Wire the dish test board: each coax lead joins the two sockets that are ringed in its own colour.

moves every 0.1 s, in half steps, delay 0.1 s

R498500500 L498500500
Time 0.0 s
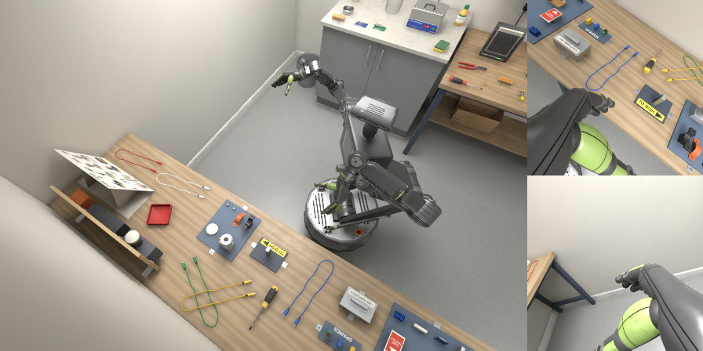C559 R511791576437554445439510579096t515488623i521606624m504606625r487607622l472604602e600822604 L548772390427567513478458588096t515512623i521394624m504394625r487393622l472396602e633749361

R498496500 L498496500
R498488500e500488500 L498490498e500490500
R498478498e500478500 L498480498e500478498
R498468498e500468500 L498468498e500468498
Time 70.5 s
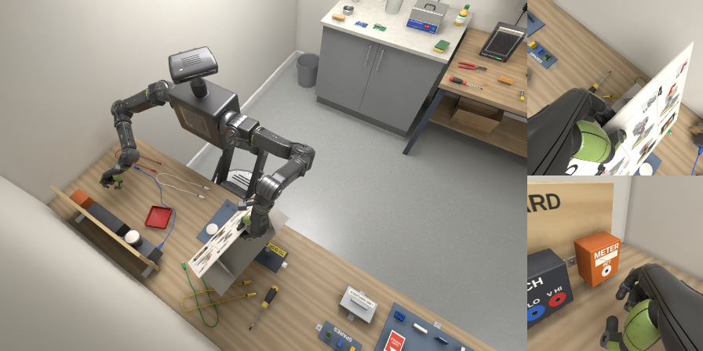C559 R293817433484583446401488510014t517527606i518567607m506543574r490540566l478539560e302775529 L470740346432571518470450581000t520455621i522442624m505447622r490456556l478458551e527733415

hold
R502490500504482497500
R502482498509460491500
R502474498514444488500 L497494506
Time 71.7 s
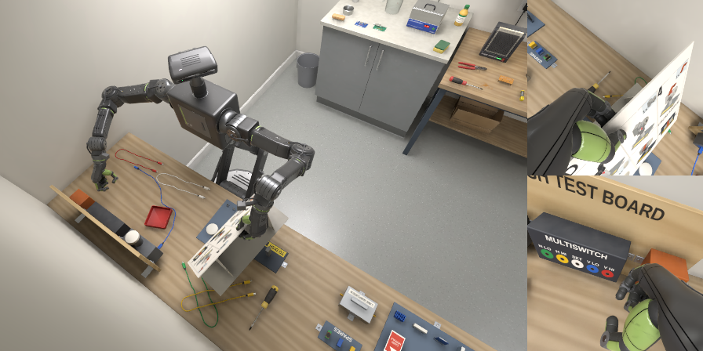C559 R298807431534593486443508418014t517527606i518567607m506543574r490540566l478539560e297757536 L470740346432571518470450581000t520455621i522442624m505447622r490456556l478458551e527733415

R513488508507422505500e497502457
R515492512505422505500e498504451
R514496514503424504500
R514500518503422504500
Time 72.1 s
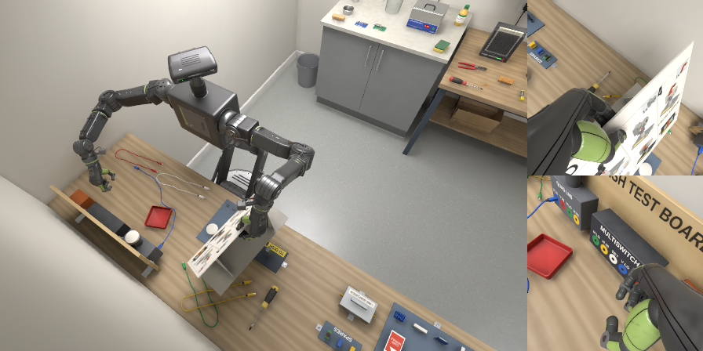C559 R300805433531594511496513401014t517527606i518567607m506543574r490540566l478539560e296757527 L470740346432571518470450581000t520455621i522442624m505447622r490456556l478458551e527733415

R514502520502422502500
R513506524500424500500
R513510528498424500500
R514512532498424500500
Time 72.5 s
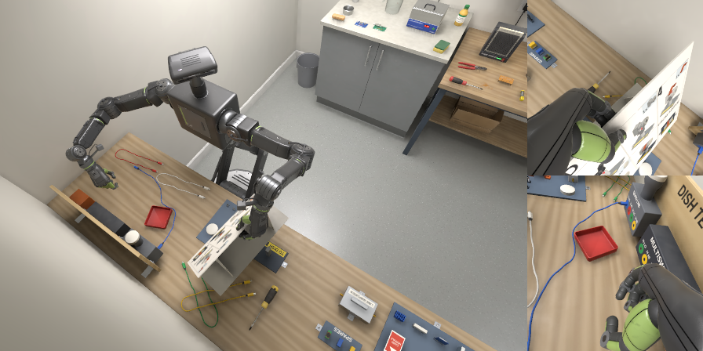C559 R303806437518595527550515415014t517527606i518567607m506543574r490540566l478539560e297759517 L470740346432571518470450581000t520455621i522442624m505447622r490456556l478458551e527733415

R514516534500424498500e507500463
R515520538502422496500
R515522540501424494500
R514528546503424492500
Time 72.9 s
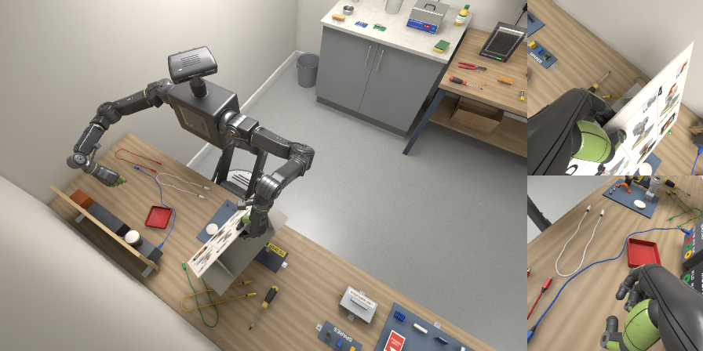C559 R306810444501595532588514455014t517527606i518567607m506543574r490540566l478539560e298760509 L470740346432571518470450581000t520455621i522442624m505447622r490456556l478458551e527734415

R516532548505424493500
R518534553507426493500e504500484
R517538555507426493500e500486488
R517540557509426493500e498474488
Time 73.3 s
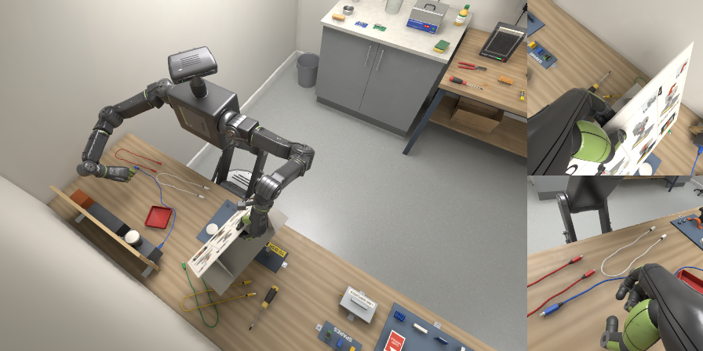C559 R309817454487594532599510510014t517527606i518567607m506543574r490540566l478539560e300762506 L470740346432571518470450581000t520455621i522442624m505447622r490456556l478458551e527734415

R521544561511424495500e498474486 Li497523488
R520544563513426496500e500482488
R518544563512430498500e502488484
R515536554510442499500e501492490 Li497521490m499519487
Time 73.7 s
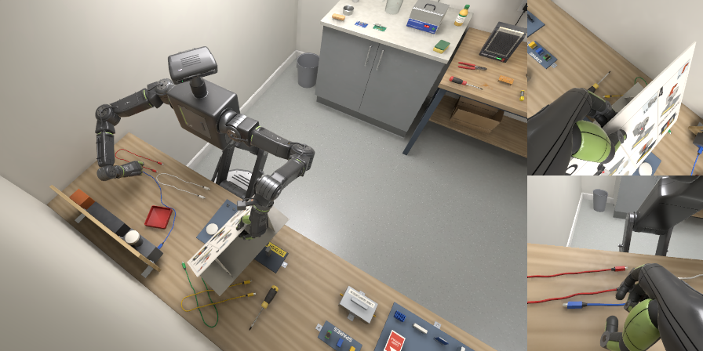C559 R313827466473592527578505562014t517527606i518567607m506543574r490540566l478539560e299757504 L470740346432571519470450581000t520456621i523443624m505447622r490456556l478458551e527734415

R511526540508458499500
R505514523504478499500
Li499524488
R500500502500500500500 Lt498459467i499525487
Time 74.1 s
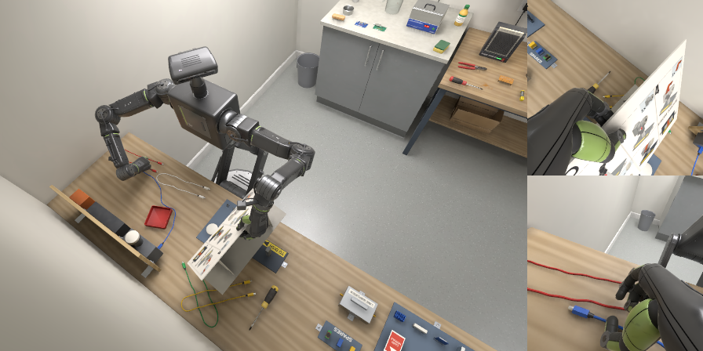C559 R315833474464591522553500585014t517527606i518567607m506543574r490540566l478539560e299757503 L470740346432571518470450581000t520455621i519442624m505448622r490457556l478458551e527733415

hold
R498500504 Lt498458466i497523488
R480512512 Li496520490
R464526518 Li496518491
